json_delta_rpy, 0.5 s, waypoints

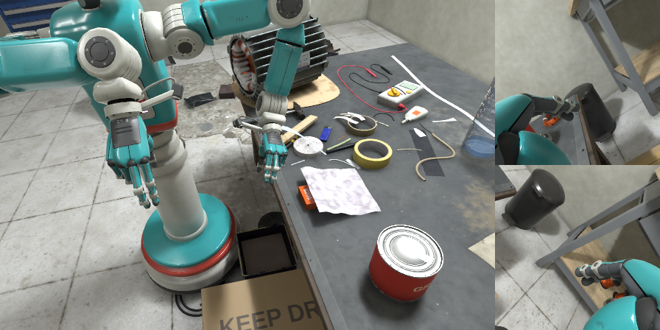R 419 80 282, 0 0 -100, 100 0 0, 63, tips 10 -8 81, 16 69 82, 4 70 83, -7 26 44, -14 25 40. L 285 261 120, 40 -38 -83, -91 -11 -39, 63, tips 10 8 81, 16 -69 82, 4 -70 83, -7 -26 44, -14 -25 40. Camera 733 180 552, -75 8 -66, 19 98 -10

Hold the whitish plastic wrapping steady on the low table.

{"right": {"position": {"x": -0.3, "y": 0.0, "z": 0.2}, "rotation": {"roll": 0.0, "pitch": -0.1, "yaw": 0.0}, "thumb": {"thumb_x": -0.1, "thumb_y": 0.1, "thumb_z": 0.1}, "index": {"index_x": 0.1, "index_y": 0.0, "index_z": 0.0}, "middle": {"middle_x": -0.7, "middle_y": 0.0, "middle_z": 0.0}, "ring": {"ring_x": 0.1, "ring_y": -0.1, "ring_z": 0.7}, "little": {"little_x": 0.1, "little_y": 0.0, "little_z": -0.1}}, "left": {"position": {"x": -63.2, "y": 115.4, "z": 26.1}, "rotation": {"roll": 15.8, "pitch": -12.5, "yaw": 28.2}, "thumb": {"thumb_x": 0.0, "thumb_y": -0.2, "thumb_z": 0.1}, "index": {"index_x": -0.5, "index_y": 0.0, "index_z": 0.0}, "middle": {"middle_x": -0.7, "middle_y": 0.0, "middle_z": 0.0}, "ring": {"ring_x": -0.1, "ring_y": -0.1, "ring_z": 0.1}, "little": {"little_x": 0.3, "little_y": 0.0, "little_z": 0.0}}}
